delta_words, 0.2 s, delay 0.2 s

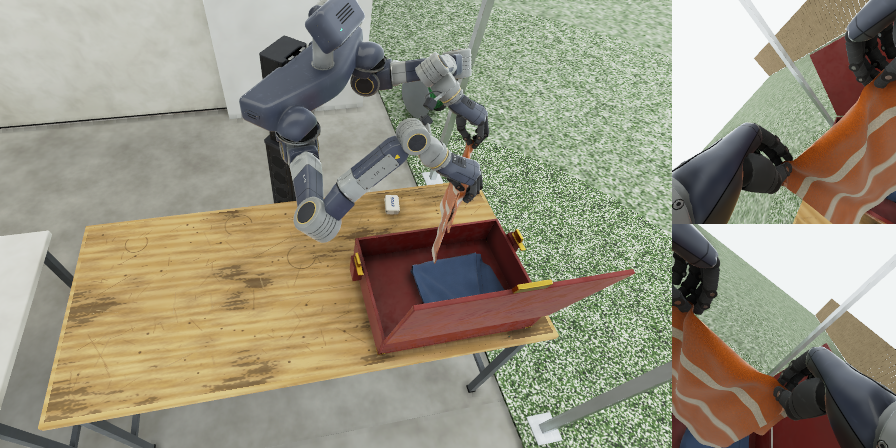R 352 773 702, 24 97 -3, 96 -24 -12, 0, tips 20 45 121, 20 61 126, 4 56 125, -12 51 122, -28 53 109. L 410 775 892, 22 97 -11, -86 24 45, 0, tips 16 -48 121, 22 -61 126, 4 -57 124, -12 -53 122, -28 -55 109. Base. Camera 1262, 2 80 60, 100 -3 0

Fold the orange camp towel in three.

R right 2 down 5 near 25 ccw 3 tipleft 1 open 1t501531481i500472487m501489494r500500500l500500500 L left 10 down 5 near 23 ccw 3 tipleft 1t505468479i498526488m501509496r500500500l500500500 B500500500
